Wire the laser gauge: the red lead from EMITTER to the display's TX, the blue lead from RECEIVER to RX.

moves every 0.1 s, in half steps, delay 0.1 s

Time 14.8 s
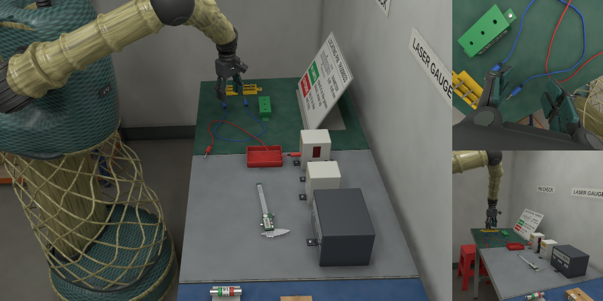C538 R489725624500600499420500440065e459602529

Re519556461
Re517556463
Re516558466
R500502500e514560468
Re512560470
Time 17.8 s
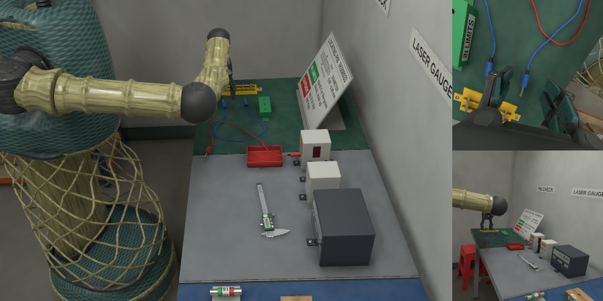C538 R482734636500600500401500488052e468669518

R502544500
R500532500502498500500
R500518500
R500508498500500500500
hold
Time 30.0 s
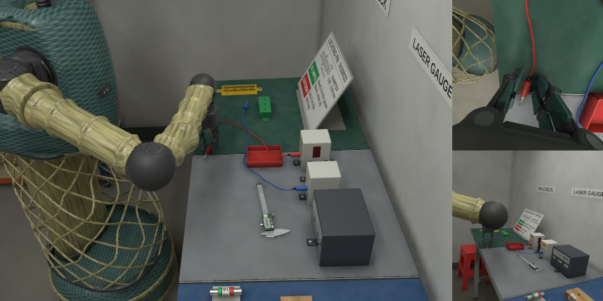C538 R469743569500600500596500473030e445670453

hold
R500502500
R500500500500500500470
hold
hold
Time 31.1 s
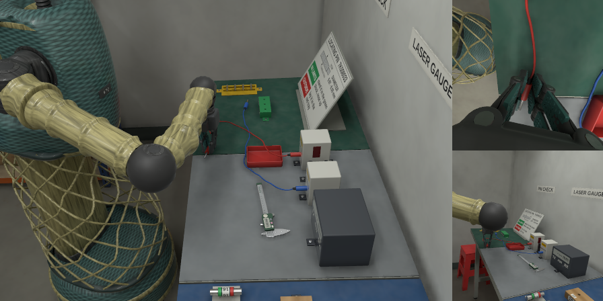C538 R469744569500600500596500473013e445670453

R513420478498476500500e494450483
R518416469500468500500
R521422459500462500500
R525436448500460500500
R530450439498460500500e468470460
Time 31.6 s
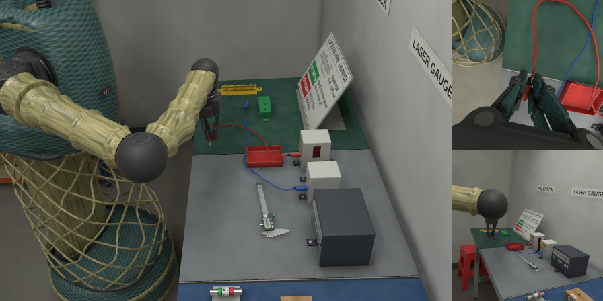C538 R473724562501600500600499496013e441657447

R537466429498460502500
R540480420498458502500
R544492409500454500500
R547500399500448498500e447498449
R550504390498444498500e447508451
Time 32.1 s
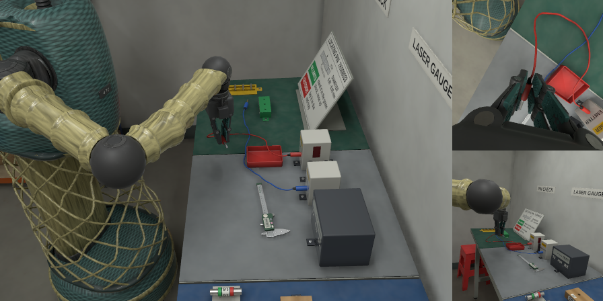C538 R483716542500600501594500535013e431651435

R554504388498442500500
R554506388498442500500
R554506388498442500500e457504465
R554504386498442498500
R556506388500442498500
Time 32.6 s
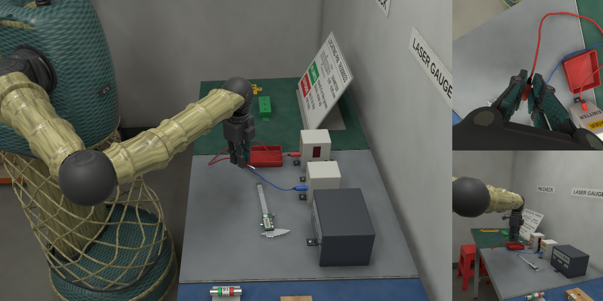C538 R497717512499600501563500578013e418652423

R558512391498442500500
R557522396498442500500e489510491
R559532410498448498500
R557542424498456498500
R553548443498470498500e513526510
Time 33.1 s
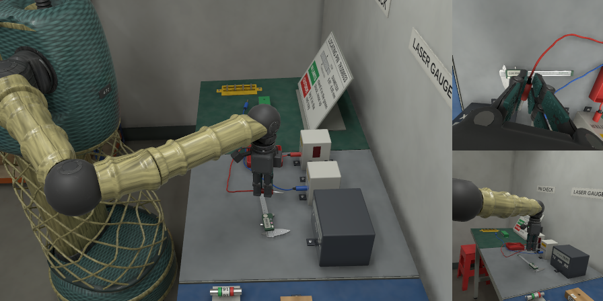C538 R513722483499600501516499599013e413654420

R549554459498484498500
R543550472
R536540481500498498500
R527526490
R520516495
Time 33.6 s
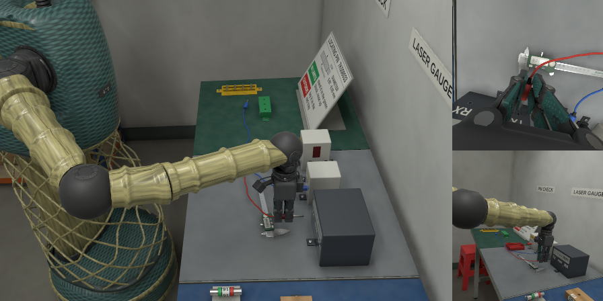C538 R525734472499600500501500600013e417660423

R512508500
R508502501
hold
R500500502
hold
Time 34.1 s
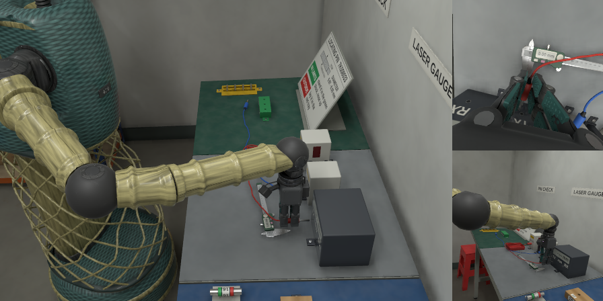C538 R528737471500600500501500600013e419661425

hold
hold
R505498507
R510498513
R513498510498500502500
R515498504
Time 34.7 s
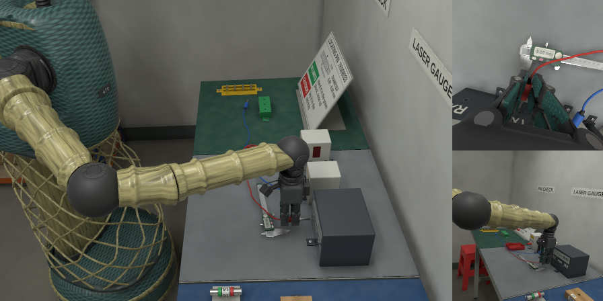C538 R529737472500600500501500600013e421661426

R516498502500500500500
R512500502
R508500501
hold
hold
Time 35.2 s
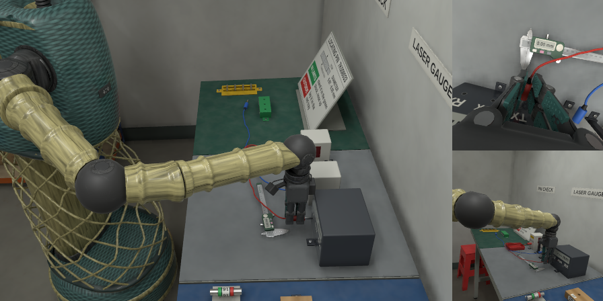C538 R533737473499600500502500600013e424661429

hold
R508498501
R516498500
R520498501
R522498501
R522500501
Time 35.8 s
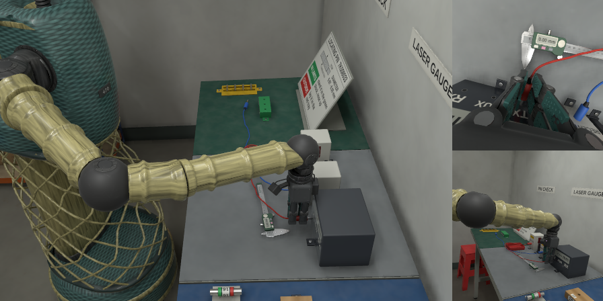C538 R535737473499600500501500600013e426661430

R524500501
R528500498
R526500499e511506511
R518500500e507508507
hold
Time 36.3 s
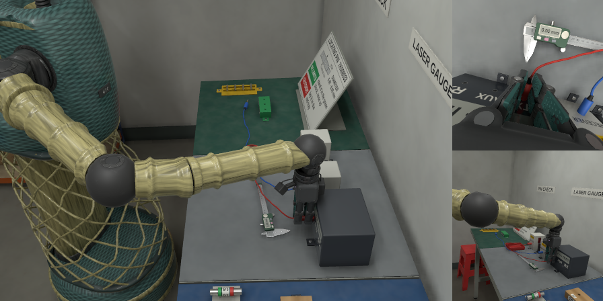C538 R538737473498600500501500600013e429662433

hold
hold
R506500501
R498500500
hold
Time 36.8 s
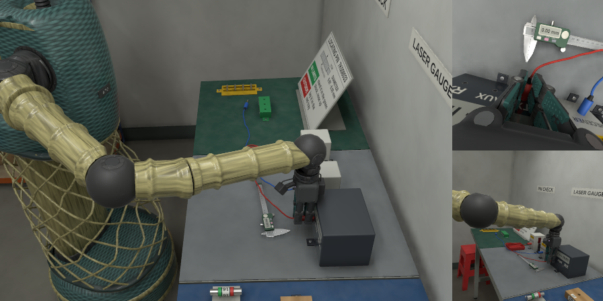C538 R538737473498600500501500600013e428662433

R498498502
hold
hold
R498498500500498500517
R498498502
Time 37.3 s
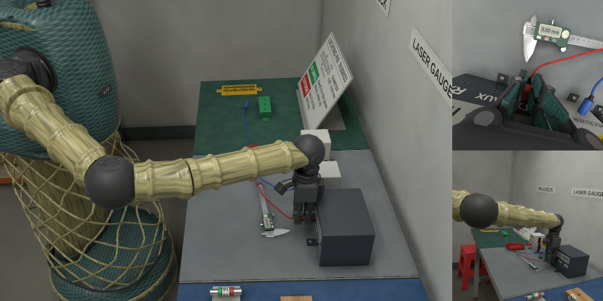C538 R538737473499600500502500600013e428662432

hold
hold
hold
hold
R494482501
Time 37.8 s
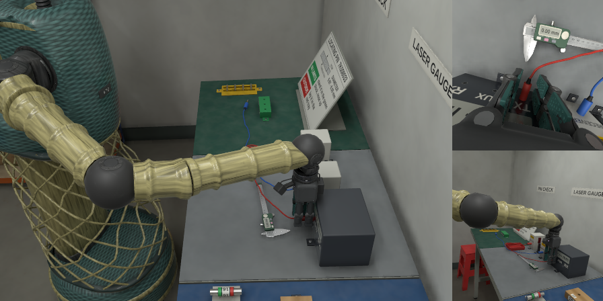C538 R538737473499600500501500600030e428662432

R488462504
R481440513
R475432525500498500503
R474436546500494500503
R472452566500488502505e502480502
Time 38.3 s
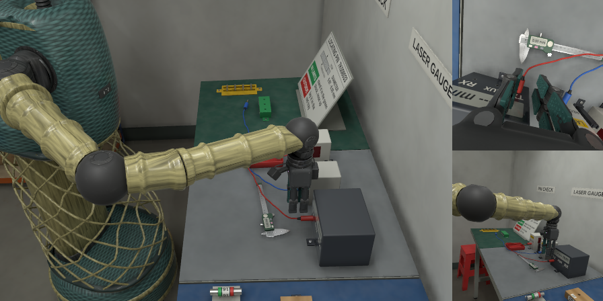C538 R533724477500600500500500600033e425656429

R476472590500482502500e514494512
R478490608500478500503
R478502620500474500500
R478504624500472502504
R478504626502472502500e542504541
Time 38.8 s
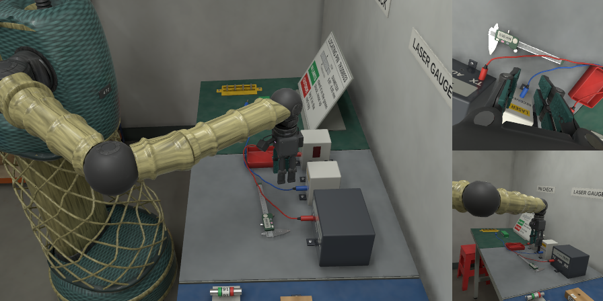C538 R527719503500600499480501598041e429653433

R478504626502472500503e544506543
R476504626500472500500e545510551
R476504626500472500504
R478506626502472500500
R478506624502472500503
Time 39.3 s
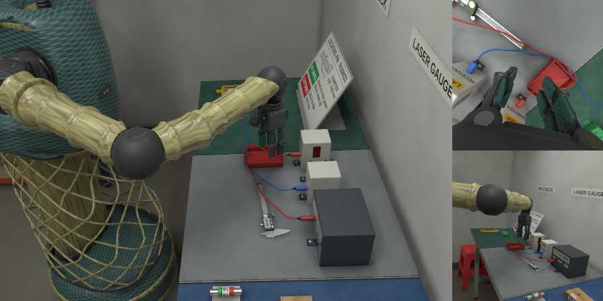C538 R520720537500600499455501589050e441654446

R476504624500472500500
R476504626500472500503
R478504626502474500500
R478504624502474500504
R476504624500472500500
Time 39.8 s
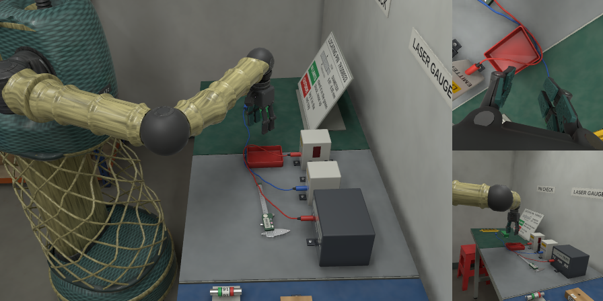C538 R514722570500600500434500575059e454653465

R476504626500472500503
R476506626500472500500
R476506624502472500503
R476508624502472500500e527530597
R478510620502474500500e525534598
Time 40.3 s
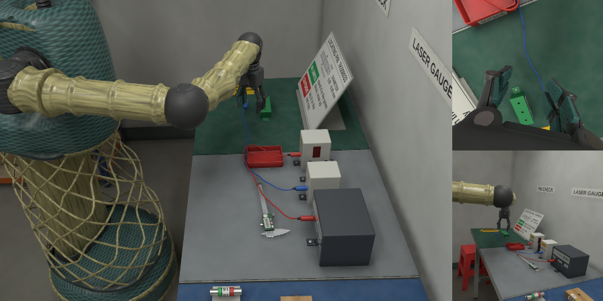C538 R508723604500600500417500555067e464653491

R480518610500476500500e518522592
R482524593500480498500
R487520572502486498500
R489524552502492500500
R494518533502496500500
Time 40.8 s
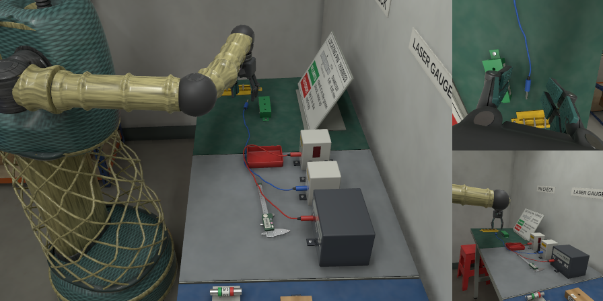C538 R503728629500600500408500539067e469659514

R495512523
R498508512
R497504508
hold
hold
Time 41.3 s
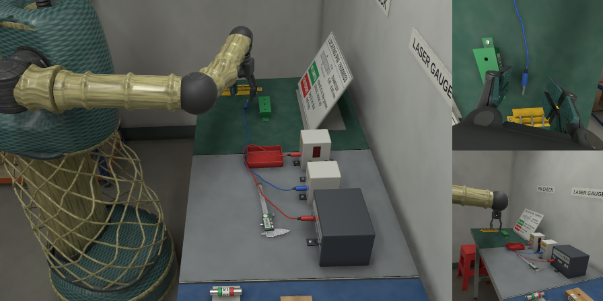C538 R502731634500600500408500538067e469661520

hold
R502514498500498500479
R504530497500496500464
R504544497500496500500
R502550498500496500500
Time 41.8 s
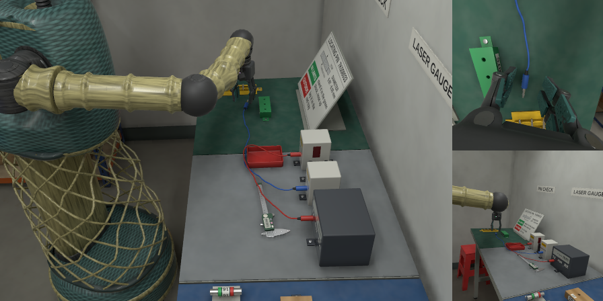C538 R503735633500600500407500537041e469663520

R502544498
R500532498
R500520500
R500510500
hold
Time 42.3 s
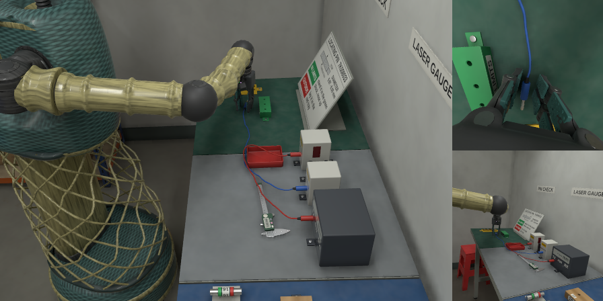C538 R503745633500600500407500535031e469668520

hold
R500500500500500500469
hold
hold
hold
hold
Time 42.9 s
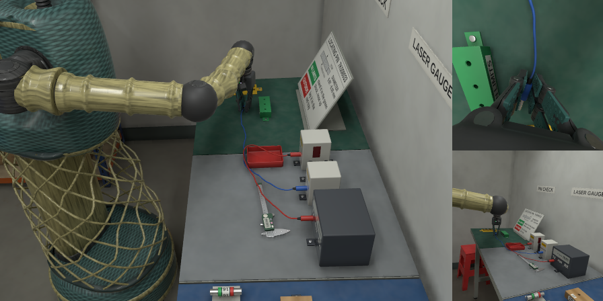C538 R503745633500600500407500536013e469668520

hold
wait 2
R497482496500502500500e501494496
R497460490500506500500e500488484
R493436479500512500500
R489420465500516500500
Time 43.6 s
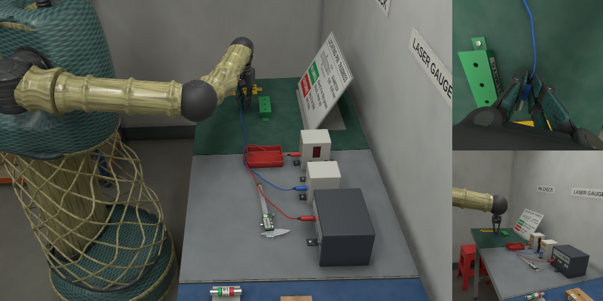C538 R503739632500600500408500538013e469667519

R485418446500520500500
R481424430500524500500
R476440412500524502500
R475456400498524502500e479478402
R473476389498526502500e472490395
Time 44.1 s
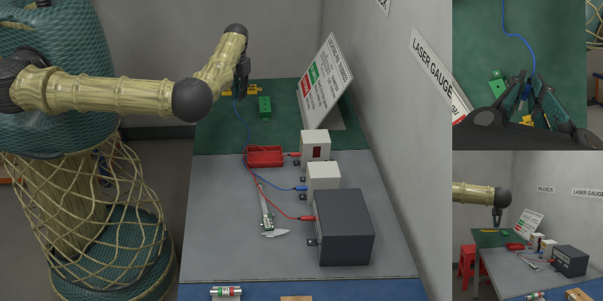C538 R498720614501600501417500556013e467655501

R472490379500528502500e462492382
R470496377500528502500e457496385
R469500375498528502500e451498385
R470502377498526502500e445498388
R470500377500526502500e437498389
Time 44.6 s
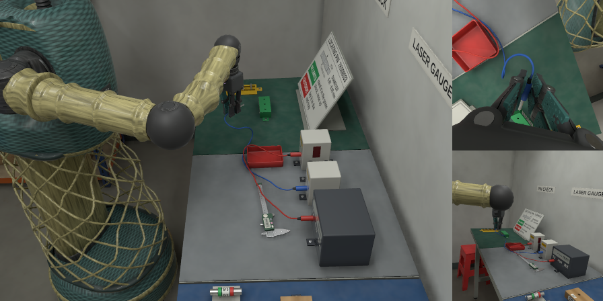C538 R490717582501600500434500575013e457653471

R471500375500528502500e431500392
R475500374498528502500e426498397
R481502373498528502500e423500403
R487502375498528502500e417496406
R493502374500528500500e414498413
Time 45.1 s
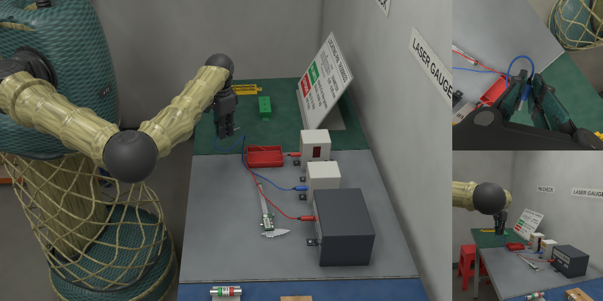C538 R484717549501600501455500589013e438653442

R499502373498526500500e415500420
R506502374498526500500e418500430
R514502375498528500500e419498438
R518502375500528500500e422500446
R518502375500526500500e427500453
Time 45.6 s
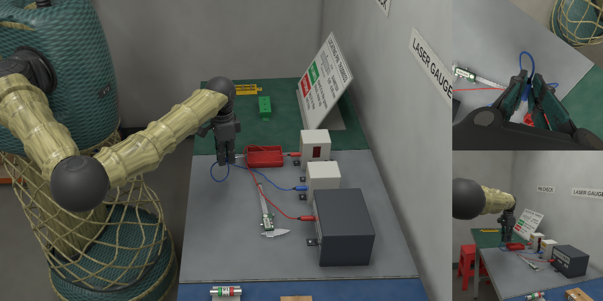C538 R485718515501600500479500598013e415653421

R520502378498526500500e434500460
R524504380498524500500
R533504381498518500500
R539504380498512500500
R545506385e474504485
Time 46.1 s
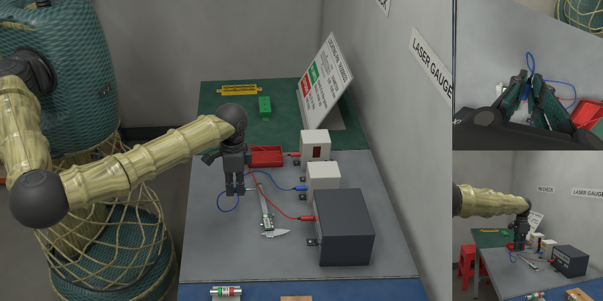C538 R492719482500600500499500600013e398652411

R554508388498504498500e487508494
R563512393e502510502
R568514400
R569522414
R568530433
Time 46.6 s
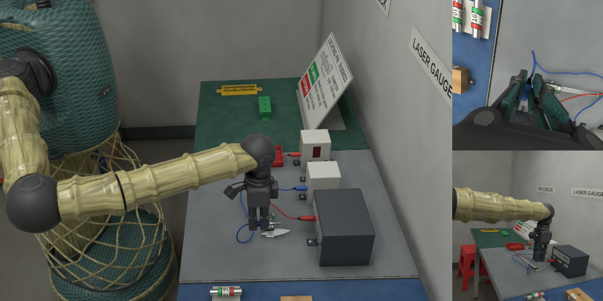C538 R508722453500600501502499600013e396654410

R563542459498498498500
R558548482
R550546495e542530525
R541538503
R531526504
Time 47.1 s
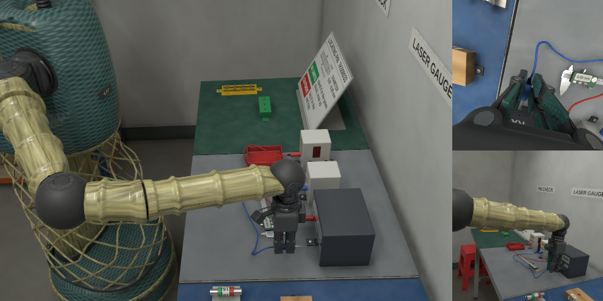C538 R523733444500600500502500600013e407659416

R523514505
R515510504
R508504503
hold
hold
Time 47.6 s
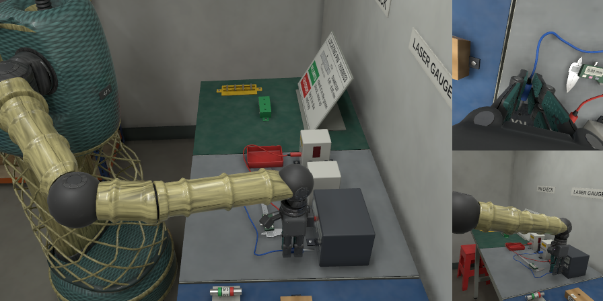C538 R528737445500600500501500600013e412662419

R500500502
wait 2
R506498503
R513498506
R517498506
R517500504
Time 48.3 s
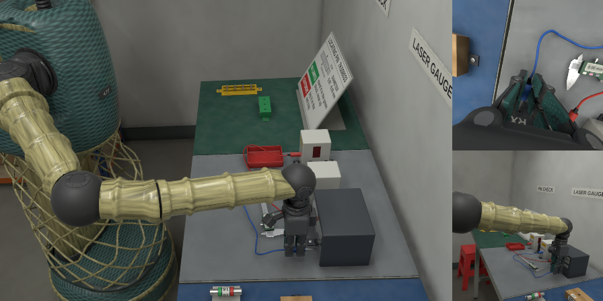C538 R529737445500600500501500600013e413662420

R514500500
R512500500
R508498501
hold
hold
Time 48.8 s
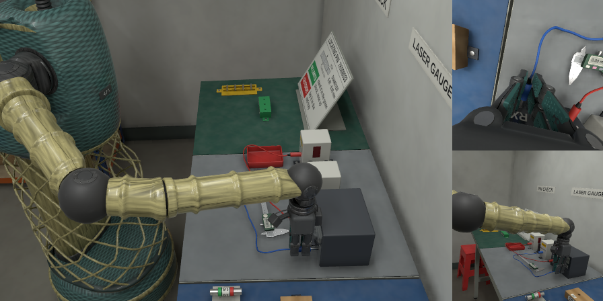C538 R533737445500600500501500600013e416662423

hold
hold
R500498502
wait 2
R508498501
R516498500
R520496501
R522498501
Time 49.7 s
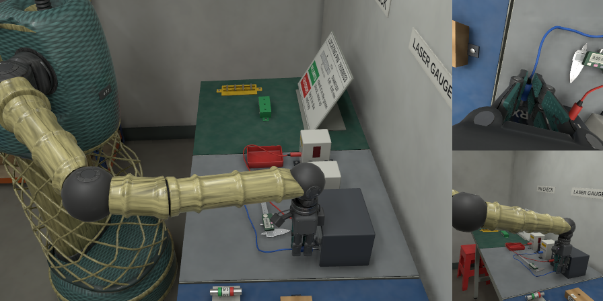C538 R534737445500600500501500600013e418662424

R524498501
R526498501
R528498500
R524498499
R518498500
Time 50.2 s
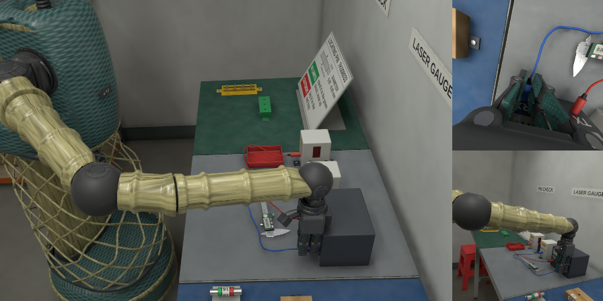C538 R538737445499600500501500600013e422662427

hold
hold
R508498501
R498498500
R496498501
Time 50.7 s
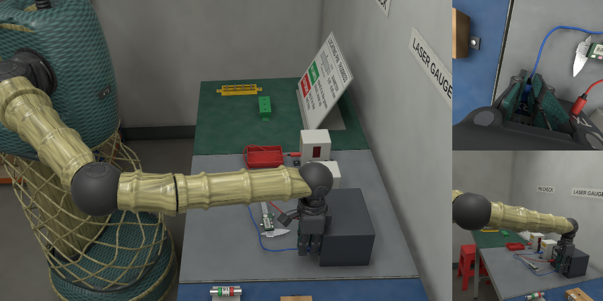C538 R538737445499600500501500600013e422662427

hold
hold
R498496502500500500517
R498496500
hold
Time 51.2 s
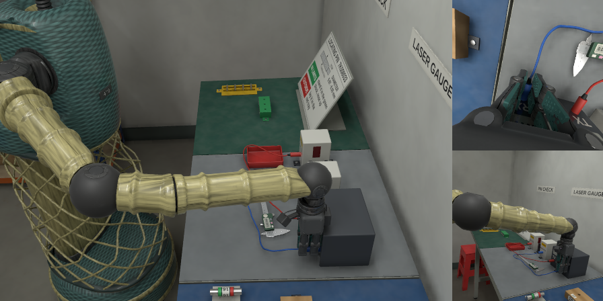C538 R538737445500600500502500600020e421662426

hold
R500500502
hold
R500500502
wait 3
R496482501
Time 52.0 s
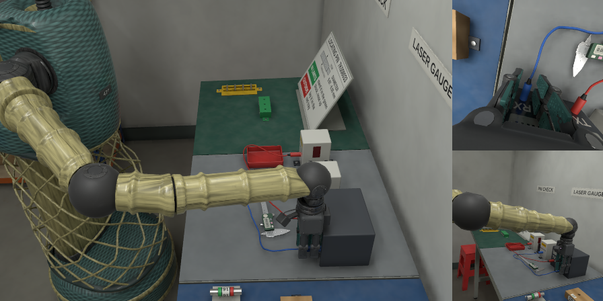C538 R538737445500600500502500600030e421662426

R490466501
R484448502
R476438503
R470434502e469476478
R466438501500500500511
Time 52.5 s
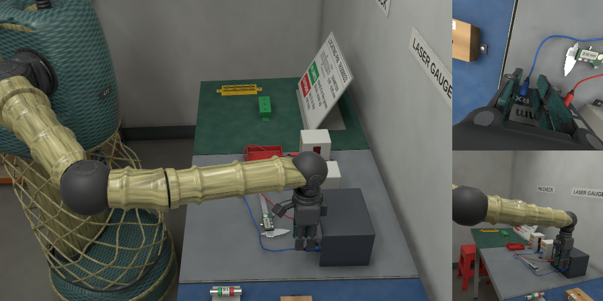C538 R534727445500600500502500600030e417656423

R462442501
R458446502500500500528
R452448502
R446452501502500502520
R448456501
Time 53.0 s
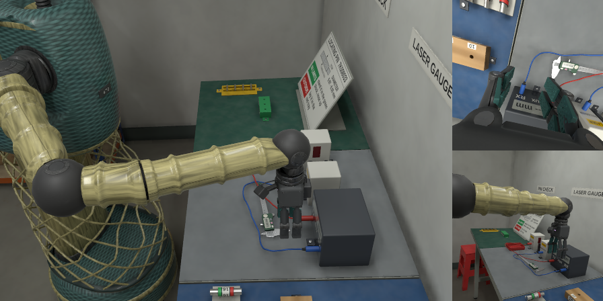C538 R523712446501600499501501600059e407650416

R454464502500500502508
R466474502
R478484501
R490492501
hold
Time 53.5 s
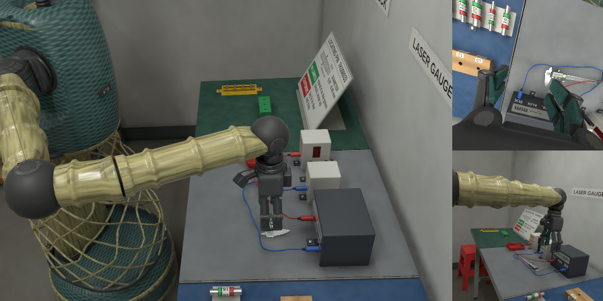C538 R512703446501600500502500600079e398646411

hold
hold
hold
hold
hold
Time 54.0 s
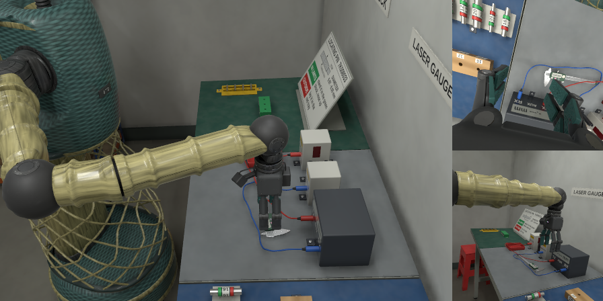C538 R512703446500600500501500600079e398645411

hold
hold
hold
hold
hold
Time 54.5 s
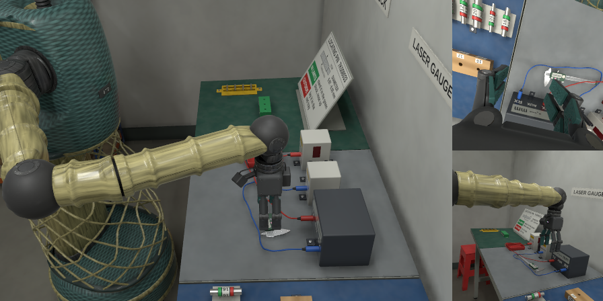C538 R512703446500600500501500600079e398646411

done
